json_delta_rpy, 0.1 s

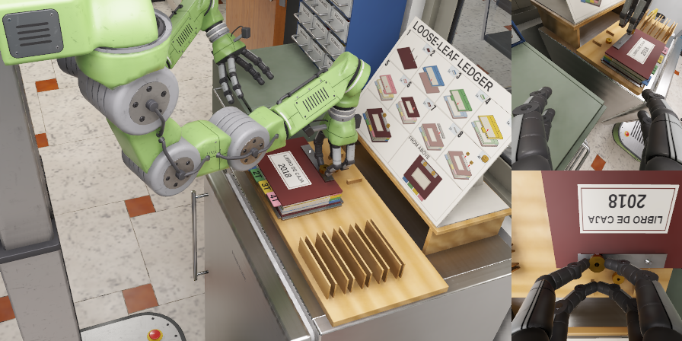R 573 -20 82, -1 0 -100, -2 100 0, 19, tips 19 -16 146, 18 18 146, -18 5 141, -18 -5 142. L 488 300 120, 35 -63 -69, -81 -58 12, 126, tips 18 74 147, 18 -74 147, -18 -74 147, -18 74 147. Base. Camera -52 -977 1015, 31 69 -65, 93 -37 5

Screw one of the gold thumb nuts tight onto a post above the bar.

{"right": {"position": {"x": -1.5, "y": -2.9, "z": -0.3}, "rotation": {"roll": 0.0, "pitch": 0.0, "yaw": -12.0}, "grip": 0.03}}
